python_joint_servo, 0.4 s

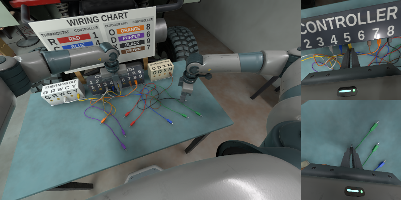R joints 71 63 -92 120 -107 78 1, 479 -343 24, 0 0 -100, -85 53 0, 11. L joints 84 11 -101 78 -95 76 -112, 655 -4 43, 3 0 -100, -1 -100 0, 6. Torso joints 720. Base. Camera 123 -25 634, 55 -18 -82, -32 -95 0
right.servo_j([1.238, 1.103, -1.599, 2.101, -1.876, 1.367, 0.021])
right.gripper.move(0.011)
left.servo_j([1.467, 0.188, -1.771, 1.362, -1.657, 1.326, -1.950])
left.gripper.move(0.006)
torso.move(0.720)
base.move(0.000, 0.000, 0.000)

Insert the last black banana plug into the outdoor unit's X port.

right.servo_j([1.246, 1.101, -1.593, 2.096, -1.862, 1.376, 0.014])
right.gripper.move(0.000)
left.servo_j([1.474, 0.179, -1.775, 1.331, -1.692, 1.305, -1.962])
left.gripper.move(0.000)
